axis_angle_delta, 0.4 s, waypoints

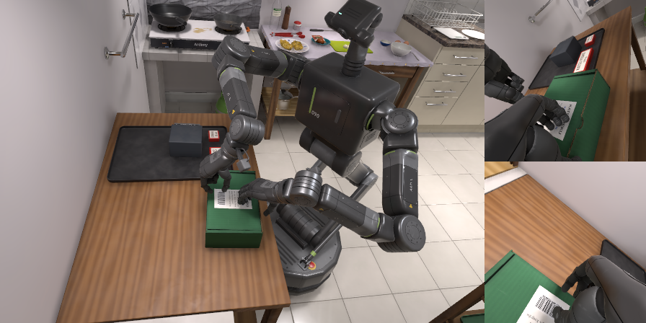R 556 -2 123, -15 10 -98, 81 -56 -18, 13, tips 15 27 124, 15 67 125, 6 43 74, -10 40 66, -21 40 60. L 472 93 88, 6 -11 -99, -17 98 -12, 55, tips 15 -12 124, 21 -81 125, 4 -83 126, -12 -83 121, -28 -84 109. Base. Camera 934 473 801, -52 -53 -68, -77 63 10

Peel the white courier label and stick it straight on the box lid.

right position: 0.0 0.1 0.3; rotation: -0.55 -0.83 -0.03 1.8; gripper: 1.3; thumb: 0.0 0.0 0.0; index: -0.1 0.0 0.0; middle: 0.0 0.1 -0.1; ring: 0.0 0.0 0.0; little: 0.0 0.0 -0.1
left position: -0.2 0.2 -0.7; rotation: 0.85 0.52 -0.06 1.4; gripper: 5.3; thumb: 0.0 0.0 0.0; index: 0.0 -0.1 0.0; middle: 0.1 0.5 0.0; ring: 0.0 0.0 0.0; little: 0.0 0.0 0.0
base: 0.0 0.0 0.0
